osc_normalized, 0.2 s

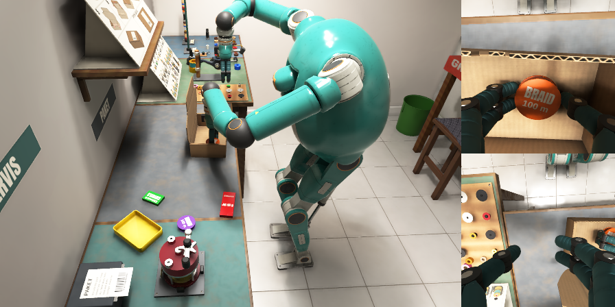R 366 -234 202, 0 0 -100, 1 100 0, 44, tips 0 -31 146, 12 30 146, -12 30 147. L 428 -2 19, -1 0 -100, 8 100 0, 53, tips 0 36 145, 12 -33 146, -12 -34 146. Base. Camera 410 1077 838, -4 -77 -63, -100 5 0

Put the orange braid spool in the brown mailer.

[0.000, 0.000, 0.000, 0.000, 0.000, 0.000, 0.30, 0.000, 0.000, 0.000, 0.000, 0.000, 0.000, 0.000, 0.000, 0.000, 0.004, 0.004, 0.079, 0.000, 0.000, 0.000, 0.10, 0.000, 0.020, 0.001, 0.000, -0.020, 0.001, 0.000, -0.020, 0.000, 0.000, 0.000, 0.000]
